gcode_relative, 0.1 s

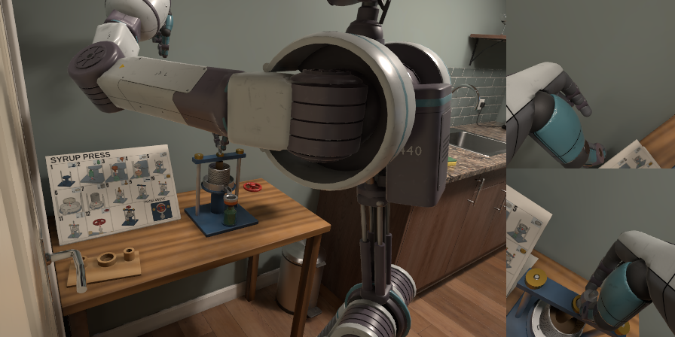R 617 -257 305, 1 0 -100, 93 -36 1, 7, tips 21 38 153, 24 75 155, 9 55 79. L 781 -122 625, 0 -1 -100, -86 51 0, 31, tips 22 -22 153, 22 -94 155, 8 -54 93. Base. Camera -184 685 705, 52 -77 -37, -80 -59 8

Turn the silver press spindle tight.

T1 G91 G1 X0.0 Y0.0 Z0.0 A0.0 B0.1 C-0.5 S0.0
T2 G91 G1 X0.0 Y0.0 Z0.0 A0.0 B0.0 C0.0 S31.2
